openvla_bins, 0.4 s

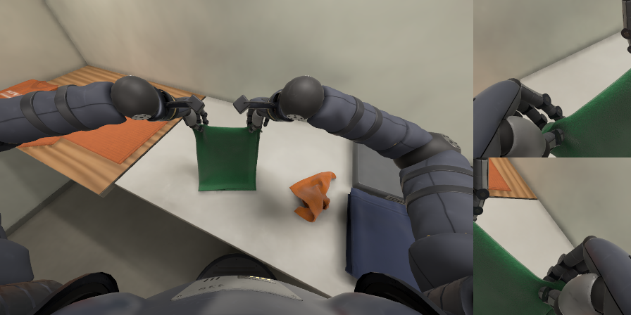R 48 -91 491, -15 51 84, -21 -85 48, 0, tips 18 43 123, 19 60 127, 2 55 127, -12 49 122, -28 50 110. L -114 -93 494, 15 51 84, -21 85 -48, 0, tips 17 -44 123, 28 -59 126, 3 -57 125, -13 -50 122, -27 -52 109. Base. Head 0 52. Camera 567, 0 -62 -78

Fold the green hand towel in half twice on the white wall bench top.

128 124 149 129 128 127 0 128 128 128 128 128 128 128 128 128 128 128 128 128 128 128 129 124 148 130 129 129 0 128 128 128 128 128 128 128 128 128 128 128 128 128 128 128 128 128 128 128 128
